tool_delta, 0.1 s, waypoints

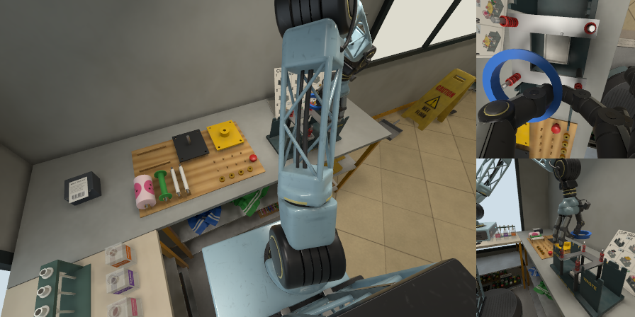R 394 605 762, -8 98 18, 42 20 -88, 0, tips 0 -11 175, 30 95 176, 0 10 177, -30 95 177. Base. Head -19 53. Camera 888, 0 80 60, 100 0 0

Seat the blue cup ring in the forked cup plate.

R514511546500500494500t500511495i500500500m500482492r500501499
